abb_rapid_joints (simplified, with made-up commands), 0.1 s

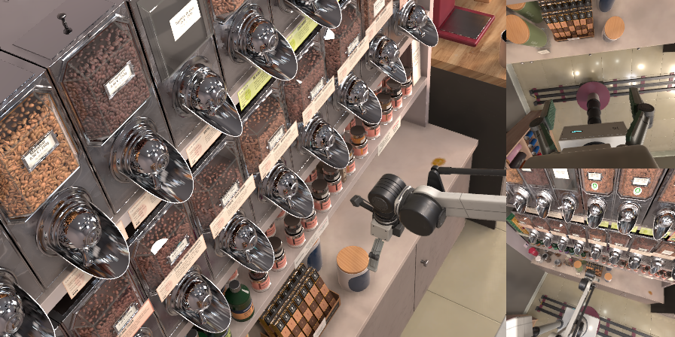R joints 3 -4 117 0 87 -6, 480 -21 1178, 6 0 -100, 5 -100 1, 126. Torso joints 395. Base. Camera -87 1007 2857, 47 -49 -74, -82 -56 -14
MoveAbsJ [2.6,-4.0,117.3,-0.1,86.8,-5.7], v10, fine, tool0;
g_MoveTo 126.0;
Set_torso [394.9];
Set_base [0.0,0.0,0.0];

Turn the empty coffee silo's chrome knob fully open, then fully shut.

MoveAbsJ [-0.9,-10.5,107.5,-0.3,78.6,-10.0], v400, fine, tool0;
Set_base [0.0,-0.2,0.0];
